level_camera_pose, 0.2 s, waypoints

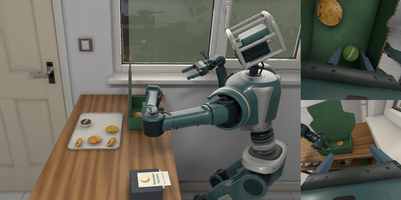R 220 563 1580, -92 38 -13, -14 0 99, 110. L 20 739 1322, 0 95 30, 100 0 1, 53. Base. Camera 765, 1 42 91, 100 -1 0
R555641645408538487486500599110 L505685581500595530600500501053 B500500500

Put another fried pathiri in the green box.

L505678580
